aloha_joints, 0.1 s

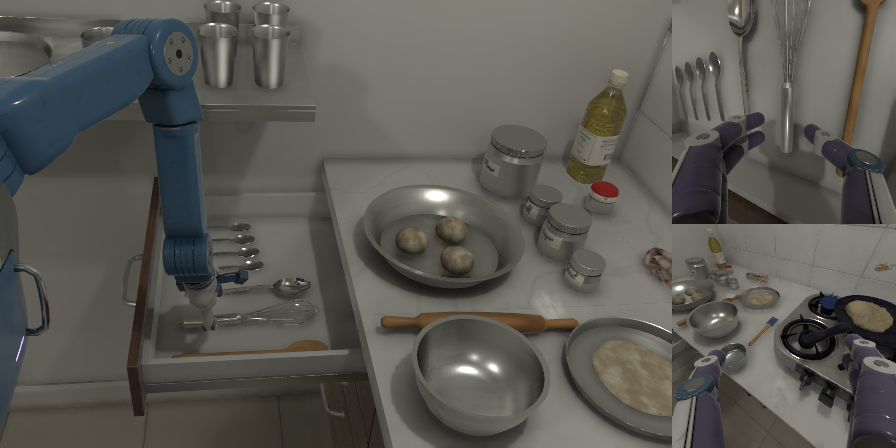R joints 152 36 117 109 -21 -80, 633 -235 441, 74 47 -48, 56 -82 7, 126, tips 0 -75 146, 12 74 147, -12 74 147. L joints 107 56 112 29 43 4, 345 515 73, 14 42 -90, 1 -91 -42, 42, tips 0 30 145, 12 -29 147, -12 -29 147. Torso joints 833. Camera 377 -431 967, 16 79 -59, 99 -14 8
[1.871, 0.970, 1.953, 0.512, 0.752, 0.075, 0.33, 0.000, 0.030, 0.145, 0.012, -0.029, 0.147, -0.012, -0.029, 0.147, 2.650, 0.628, 2.046, 1.894, -0.370, -1.394, 1.00, 0.000, -0.075, 0.146, 0.012, 0.074, 0.147, -0.012, 0.074, 0.147, 0.833]

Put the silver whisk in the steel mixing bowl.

[1.859, 0.967, 1.909, 0.518, 0.682, 0.077, 0.33, 0.000, 0.030, 0.145, 0.012, -0.029, 0.146, -0.012, -0.029, 0.147, 2.651, 0.628, 2.048, 1.894, -0.370, -1.394, 1.00, 0.000, -0.075, 0.146, 0.012, 0.074, 0.147, -0.012, 0.074, 0.147, 0.833]
